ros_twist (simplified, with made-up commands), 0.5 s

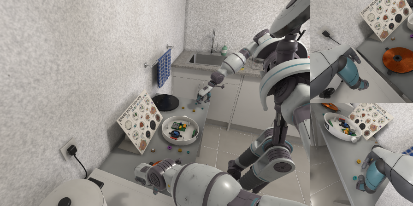R 392 -421 844, -1 0 -100, 81 58 0, 14, tips 24 34 133, 26 82 135, 9 54 93. L 522 500 955, 1 0 -100, -95 31 -1, 50, tips 21 -10 153, 21 -106 155, 8 -54 93. Base. Camera 301 879 1702, 33 -76 -56, -93 -37 -4

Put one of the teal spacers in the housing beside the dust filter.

right_twist: {linear: {x: -0.004, y: -0.005, z: -0.055}, angular: {x: 0.00, y: 0.00, z: 0.00}}
right_gripper: {position: 0.015}
right_thumb: {thumb_x: 0.000, thumb_y: 0.000, thumb_z: 0.000}
right_index: {index_x: 0.000, index_y: 0.000, index_z: 0.000}
right_middle: {middle_x: 0.000, middle_y: 0.000, middle_z: 0.000}
left_twist: {linear: {x: 0.000, y: 0.000, z: 0.000}, angular: {x: 0.00, y: 0.00, z: 0.00}}
left_gripper: {position: 0.049}
left_thumb: {thumb_x: 0.000, thumb_y: 0.000, thumb_z: 0.000}
left_index: {index_x: 0.000, index_y: 0.000, index_z: 0.000}
left_middle: {middle_x: 0.000, middle_y: 0.000, middle_z: 0.000}
cmd_vel: {linear: {x: 0.000, y: 0.000}, angular: {z: 0.000}}
